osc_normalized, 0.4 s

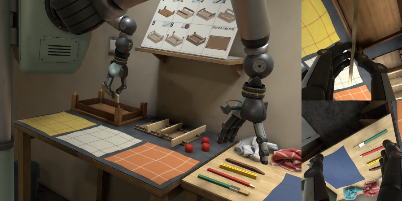R 508 -381 168, 0 0 -100, 0 100 0, 126, tips 0 -75 145, 23 74 147, 0 74 147, -23 74 147. L 408 349 154, -7 18 -98, 99 -10 -9, 2, tips 0 12 144, 23 -8 146, 0 -8 146, -23 -7 146. Base. Camera -138 -969 480, 48 85 -24, 88 -47 9

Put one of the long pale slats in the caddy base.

[0.000, 0.000, 0.000, 0.000, 0.000, 0.000, -1.00, 0.000, 0.000, 0.000, 0.000, 0.000, 0.000, 0.000, 0.000, 0.000, 0.000, 0.000, 0.000, -0.062, 0.163, -0.013, 0.012, 0.022, 0.344, 1.00, 0.000, 0.000, 0.000, 0.000, 0.000, 0.000, 0.000, 0.000, 0.000, 0.000, 0.000, 0.000, 0.000, 0.000, 0.000]
